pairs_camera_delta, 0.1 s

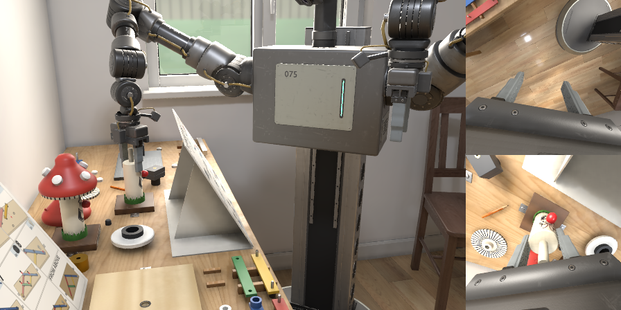R -288 30 1230, 1 95 30, 79 18 -59, 49. L 321 -48 831, 1 95 30, 46 -27 85, 72. Camera 518, -1 -95 -30

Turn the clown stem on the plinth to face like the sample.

R: position x=+0 y=-1 z=-1 rotation rx=+0.0 ry=-0.1 rz=+0.1 grip=+13 | L: position x=+1 y=+0 z=+0
